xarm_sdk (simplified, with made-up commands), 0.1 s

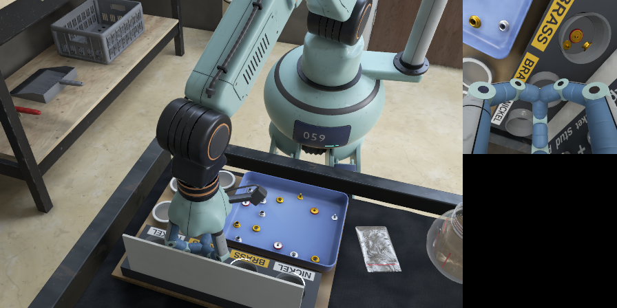R 544 -203 58, 0 0 -100, 99 -17 0, 0, tips 0 -8 131, 6 3 131, -6 4 131. Base. Camera 982 -84 668, -74 -12 -66, -16 99 0
arm.set_servo_cartesian([544.1, -203.1, 58.1, -179.7, -0.1, 80.4])
arm.set_gripper_position(0)
arm.move_thumb(0.0, -7.7, 131.3)
arm.move_index(5.7, 3.3, 130.7)
arm.move_middle(-6.3, 3.9, 131.1)
base.move(0.0, 0.0, 0.0)

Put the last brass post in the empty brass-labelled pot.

arm.set_servo_cartesian([549.3, -209.3, 55.1, -180.2, -0.3, 80.4])
arm.move_thumb(0.0, -0.6, 126.4)
arm.move_index(-3.9, -1.7, 123.7)
arm.move_middle(3.8, -1.9, 123.1)
base.move(0.0, -0.1, 0.0)
